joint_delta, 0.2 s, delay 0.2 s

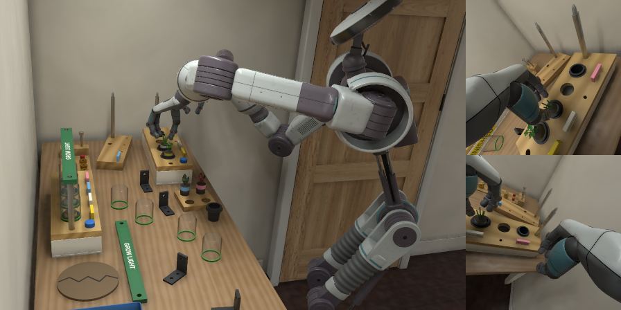R joints 52 26 4 114 28 -106 7, 708 -362 1040, 0 1 -100, 100 1 0, 23, tips 21 36 153, 33 80 155, 9 79 154. L joints 123 14 -111 94 60 -66 85, 769 -126 1003, 0 5 -100, -99 11 0, 31, tips 21 -33 153, 34 -83 155, 9 -85 154. Torso joints 482. Base. Camera 326 1684 1732, 8 -92 -39, -99 -13 9

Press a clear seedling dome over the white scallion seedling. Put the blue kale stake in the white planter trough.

R500499497500497500501501t500500500i500500500m500500500 L528547514538524489473512t500507500i500493500m500493500 T501 B500500500
